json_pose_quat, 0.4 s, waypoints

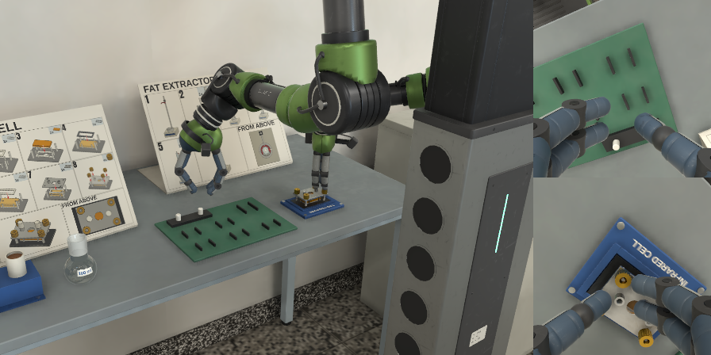R 371 -68 65, -2 0 -100, -69 73 1, 17, tips 0 -17 145, 12 16 147, -12 16 146. L 362 286 139, 0 0 -100, 45 89 0, 20, tips 0 19 145, 12 -18 147, -12 -18 147. Base. Camera -678 854 681, 75 -53 -40, -57 -82 2
{"right": {"position": [0.371, -0.068, 0.065], "rotation": [0.007, 0.370, -0.929, -0.003], "gripper": 0.017, "thumb": [0.000, -0.017, 0.145], "index": [0.012, 0.016, 0.147], "middle": [-0.012, 0.016, 0.146]}, "left": {"position": [0.362, 0.286, 0.139], "rotation": [0.001, 0.230, 0.973, 0.002], "gripper": 0.020, "thumb": [0.000, 0.019, 0.145], "index": [0.012, -0.018, 0.147], "middle": [-0.012, -0.018, 0.147]}, "base": [0.000, 0.000, 0.000]}

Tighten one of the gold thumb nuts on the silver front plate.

{"right": {"position": [0.364, -0.078, 0.066], "rotation": [0.001, 0.724, -0.690, 0.000], "middle": [-0.012, 0.017, 0.146]}, "left": {"position": [0.361, 0.285, 0.140], "gripper": 0.019, "index": [0.012, -0.017, 0.146], "middle": [-0.012, -0.018, 0.146]}}
